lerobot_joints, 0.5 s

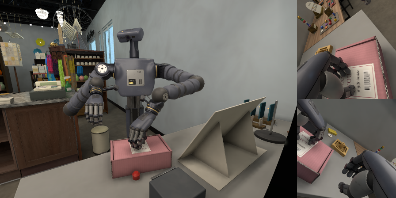R joints 23 39 -23 134 21 -87 37, 499 -197 1019, 27 2 -96, 96 11 27, 20, tips 15 29 124, 20 64 125, 4 64 125, -13 65 122, -28 66 109. L joints 78 22 -88 81 79 -48 0, 593 -25 949, 0 -1 -100, -51 86 -1, 29, tips 15 -25 124, 21 -69 126, 4 -69 125, -13 -69 122, -28 -72 109. Torso joints 738. Base. Camera 1146 -72 1262, -96 15 -21, 16 99 0
{"right_j1.pos": 22.8, "right_j2.pos": 38.8, "right_j3.pos": -23.3, "right_j4.pos": 134.5, "right_j5.pos": 21.0, "right_j6.pos": -86.8, "right_j7.pos": 36.8, "right_grip.pos": 21, "right_thumb_x.pos": 15.2, "right_thumb_y.pos": 29.4, "right_thumb_z.pos": 123.9, "right_index_x.pos": 20.5, "right_index_y.pos": 64.3, "right_index_z.pos": 125.5, "right_middle_x.pos": 4.0, "right_middle_y.pos": 64.2, "right_middle_z.pos": 125.0, "right_ring_x.pos": -12.6, "right_ring_y.pos": 64.8, "right_ring_z.pos": 121.6, "right_little_x.pos": -27.8, "right_little_y.pos": 66.3, "right_little_z.pos": 109.0, "left_j1.pos": 77.6, "left_j2.pos": 21.8, "left_j3.pos": -88.1, "left_j4.pos": 80.8, "left_j5.pos": 78.9, "left_j6.pos": -47.9, "left_j7.pos": 0.3, "left_grip.pos": 30, "left_thumb_x.pos": 15.3, "left_thumb_y.pos": -24.8, "left_thumb_z.pos": 124.2, "left_index_x.pos": 20.6, "left_index_y.pos": -68.6, "left_index_z.pos": 125.7, "left_middle_x.pos": 4.2, "left_middle_y.pos": -69.0, "left_middle_z.pos": 125.2, "left_ring_x.pos": -12.9, "left_ring_y.pos": -69.5, "left_ring_z.pos": 121.5, "left_little_x.pos": -27.8, "left_little_y.pos": -72.2, "left_little_z.pos": 109.2, "t1.pos": 737.9, "forward.pos": 0.0, "left.pos": 0.0, "turn_left.pos": 0.0}

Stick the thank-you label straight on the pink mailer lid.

{"right_j1.pos": 26.7, "right_j2.pos": 47.9, "right_j3.pos": -13.4, "right_j4.pos": 130.2, "right_j5.pos": 45.2, "right_j6.pos": -97.4, "right_j7.pos": 32.8, "right_grip.pos": 21, "right_thumb_x.pos": 15.1, "right_thumb_y.pos": 29.4, "right_thumb_z.pos": 123.9, "right_index_x.pos": 20.4, "right_index_y.pos": 64.3, "right_index_z.pos": 125.5, "right_middle_x.pos": 4.0, "right_middle_y.pos": 64.2, "right_middle_z.pos": 125.0, "right_ring_x.pos": -12.6, "right_ring_y.pos": 64.2, "right_ring_z.pos": 121.7, "right_little_x.pos": -27.9, "right_little_y.pos": 66.4, "right_little_z.pos": 109.0, "left_j1.pos": 79.4, "left_j2.pos": 23.6, "left_j3.pos": -89.5, "left_j4.pos": 86.6, "left_j5.pos": 77.4, "left_j6.pos": -48.7, "left_j7.pos": 5.5, "left_grip.pos": 31, "left_thumb_x.pos": 15.4, "left_thumb_y.pos": -24.5, "left_thumb_z.pos": 124.3, "left_index_x.pos": 21.6, "left_index_y.pos": -69.6, "left_index_z.pos": 124.7, "left_middle_x.pos": 4.3, "left_middle_y.pos": -69.8, "left_middle_z.pos": 125.6, "left_ring_x.pos": -12.9, "left_ring_y.pos": -69.4, "left_ring_z.pos": 121.6, "left_little_x.pos": -27.7, "left_little_y.pos": -72.0, "left_little_z.pos": 109.2, "t1.pos": 738.0, "forward.pos": 0.0, "left.pos": 0.0, "turn_left.pos": 0.0}
